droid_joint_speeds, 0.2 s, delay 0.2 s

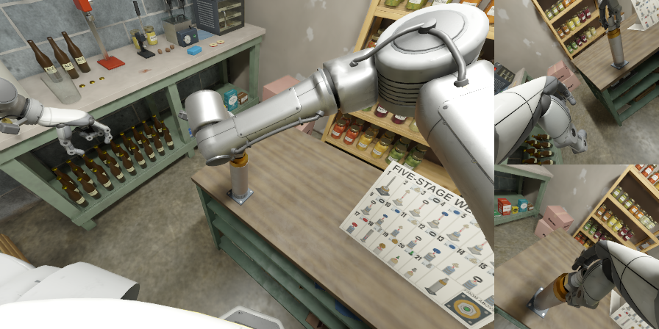R joints 104 8 -99 100 68 -87 136, 554 181 248, 1 -2 -100, 94 -33 2, 48, tips 13 19 134, 26 82 135, 7 83 136, -11 44 71. L joints -32 86 27 107 109 -56 -30, 434 600 253, -4 -6 -100, -86 50 0, 37, tips 13 -14 128, 16 -88 129, 7 -47 80, -11 -43 71. Torso joints 874. Base. Camera 128 27 709, 62 18 -76, 28 -96 0

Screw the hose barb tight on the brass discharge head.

[-0.09, 0.50, -0.20, 0.19, -0.70, 1.44, -1.54, 0.54, 0.000, 0.000, 0.000, 0.000, 0.000, 0.000, 0.000, 0.000, 0.000, 0.000, 0.000, 0.000, -0.01, 0.00, 0.03, 0.00, 0.01, -0.02, 0.00, 0.64, 0.000, 0.000, 0.000, 0.000, 0.000, 0.000, 0.000, 0.000, 0.000, 0.000, 0.000, 0.000, -0.009, 0.000, 0.000, 0.00]
